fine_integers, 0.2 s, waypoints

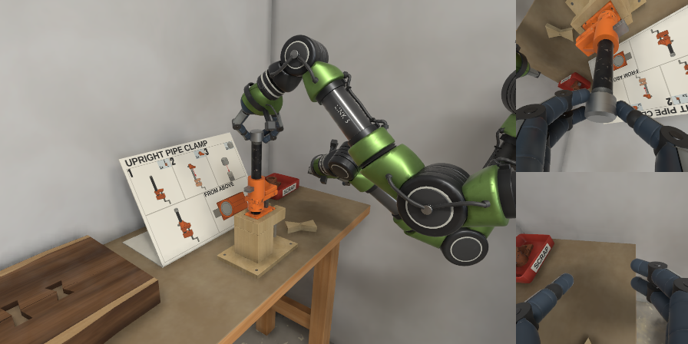R 473 -462 161, -27 -80 -53, -95 32 -1, 66, tips 0 -42 146, 12 41 147, -12 41 147. L 692 -239 341, 16 -58 -80, 96 27 -1, 26, tips 0 22 144, 12 -22 146, -12 -21 146. Base. Camera 611 558 528, 9 -94 -33, -100 -10 1
47285,-46230,16055,12901,-18124,7267,6588,0,-4206,14564,1151,4087,14680,-1152,4097,14654,69203,-23863,34112,15597,20607,-5278,2632,0,2186,14370,1151,-2168,14568,-1152,-2143,14609,0,0,0

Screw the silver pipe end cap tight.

47289,-46286,16014,12902,-18124,7257,6637,0,-4229,14565,1152,4183,14680,-1151,4176,14656,69500,-23836,34219,21044,16119,-7247,1152,0,388,13671,1151,-666,14068,-1152,-442,14011,-3,4,2
